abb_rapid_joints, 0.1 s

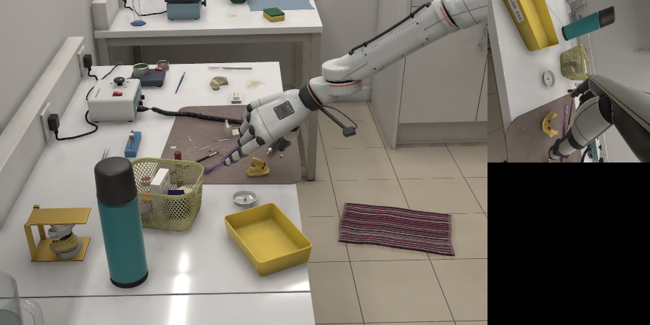R joints 26 56 72 -88 -21 37, 849 -326 72, 36 -47 -81, 84 54 6, 95, tips 22 -12 176, 21 145 177, 9 62 105, -14 57 93, -31 56 85. Torso joints 509. Camera 867 1042 851, 1 -86 -51, -100 0 -2
MoveAbsJ [26.2,56.1,72.5,-88.3,-20.6,36.9], vmax, fine, tool0;
g_MoveTo 94.5;
Set_thumb [21.6,-12.3,175.8];
Set_index [21.1,144.9,177.1];
Set_middle [9.0,62.2,105.4];
Set_ring [-13.7,56.9,93.4];
Set_little [-30.5,55.7,84.5];
Set_torso [509.4];

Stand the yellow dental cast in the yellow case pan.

MoveAbsJ [28.4,57.3,69.1,-98.3,-27.2,42.9], vmax, fine, tool0;
g_MoveTo 94.4;
Set_thumb [21.3,-11.8,176.2];
Set_index [21.0,145.1,177.8];
Set_middle [9.1,62.2,105.0];
Set_ring [-13.7,57.0,93.1];
Set_little [-30.3,55.7,84.7];
